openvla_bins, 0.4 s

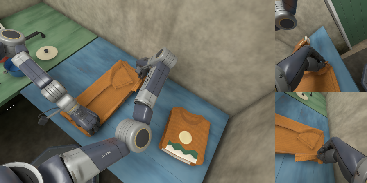R 19 -81 804, -8 57 82, -52 -72 46, 0, tips 15 39 125, 23 50 126, 3 48 126, -13 47 122, -28 49 109. L -208 180 698, 7 61 79, -85 -37 36, 0, tips 16 -39 125, 22 -52 126, 3 -48 125, -13 -47 121, -28 -49 109. Base. Camera 1531, 11 -53 -84

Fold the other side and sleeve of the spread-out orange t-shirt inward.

108 111 130 126 127 122 0 128 128 128 128 128 128 128 128 128 128 128 128 128 128 128 123 124 129 124 135 125 0 128 128 128 128 128 128 128 128 128 128 128 128 128 128 128 128 128 128
